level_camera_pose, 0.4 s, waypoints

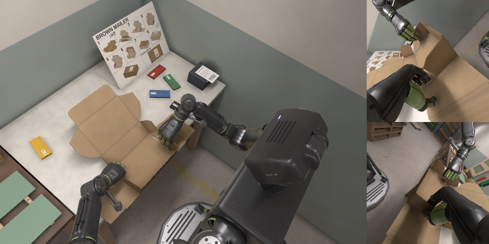R 63 1036 572, -7 100 6, -61 1 -79, 0, tips 16 40 123, 20 53 125, 5 52 125, -12 47 122, -28 49 109. L -153 1065 392, -18 96 19, -61 4 -79, 46, tips 15 -16 124, 20 -78 125, 4 -78 125, -12 -78 122, -27 -80 110. Base. Camera 1883, 11 83 55, 99 -13 0
R516759393493600506439501421000t500500500i500500500m500500500r500500500l500500500 L462766348482596519439504421046t500500500i500500500m500500500r500500500l500500500 B500500500

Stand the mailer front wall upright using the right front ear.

R514761394502600499439501421000t502522490i500488495m500492496 L462769348484597520438506421048t502502501
